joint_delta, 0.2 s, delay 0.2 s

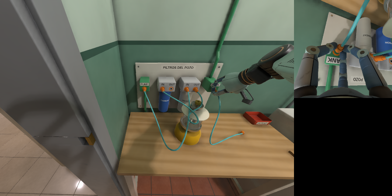R joints 27 0 86 38 53 -123, 579 -136 254, 63 14 -76, 5 97 22, 11, tips 0 -24 146, 6 4 147, -8 5 146. Torso joints 21. Base. Camera 111 213 523, 82 3 -57, 4 -100 0

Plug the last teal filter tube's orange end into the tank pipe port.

R496508486494503509489t500508497i497492497m504496498 B500500500
